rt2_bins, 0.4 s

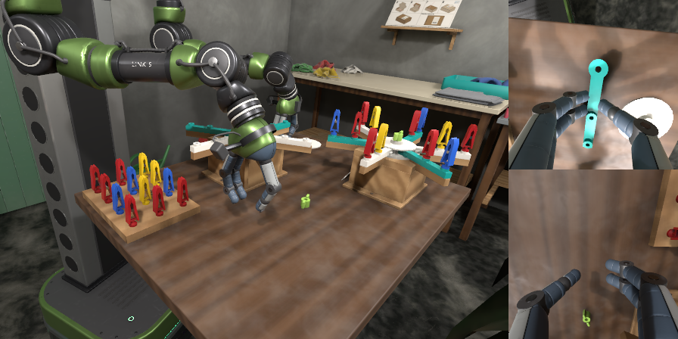R 543 -137 58, 0 0 -100, -98 20 0, 36, tips 0 -27 145, 12 26 147, -12 26 147. L 423 338 10, -2 -5 -100, 30 95 -5, 11, tips 0 15 145, 12 -13 147, -12 -14 146. Base. Camera 770 -590 354, -40 82 -42, 89 46 5

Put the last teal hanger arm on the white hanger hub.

0 128 128 128 128 128 128 183 128 128 128 128 128 128 128 128 128 132 106 190 128 128 119 255 128 128 128 128 128 128 128 128 128 128 128 128
